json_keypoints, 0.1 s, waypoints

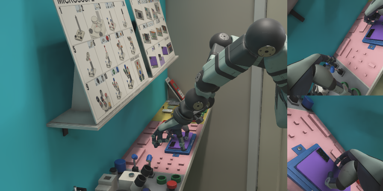R 492 30 25, 7 0 -100, 100 -3 7, 14, tips 14 20 92, 14 57 92, 5 37 62, -8 34 55. L 465 263 105, 0 0 -100, -99 17 0, 81, tips 13 7 104, 20 -86 105, 6 -87 105, -9 -33 55. Base. Camera 210 1266 591, 31 -91 -28, -95 -31 -5
{"right": {"points": [484.2, 30.7, 144.4, 475.2, 30.8, 23.5, 509.6, 29.8, 25.8], "thumb": [13.9, 19.9, 92.5], "index": [14.2, 57.1, 91.7], "middle": [5.2, 36.8, 61.9], "ring": [-8.3, 33.8, 55.1]}, "left": {"points": [465.6, 262.9, 224.7, 415.7, 271.8, 104.8, 514.9, 255.1, 104.6], "thumb": [12.8, 7.3, 104.2], "index": [20.2, -86.1, 105.0], "middle": [5.8, -86.8, 105.1], "ring": [-8.6, -33.5, 55.5]}, "base": [0.0, 0.0, 0.000]}

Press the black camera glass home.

{"right": {"points": [510.2, 67.5, 147.6, 501.8, 68.5, 26.8, 535.3, 67.3, 29.1], "thumb": [13.9, 21.2, 91.1], "index": [14.2, 56.9, 91.7], "middle": [5.2, 36.4, 61.1], "ring": [-8.3, 33.7, 54.4]}, "left": {"points": [464.7, 263.8, 225.0, 415.6, 271.4, 104.9, 514.2, 256.2, 105.0], "thumb": [12.8, 6.9, 104.6], "index": [20.1, -85.6, 105.0], "middle": [5.8, -86.6, 105.1], "ring": [-8.6, -33.5, 53.8]}, "base": [-0.1, -0.2, 0.000]}
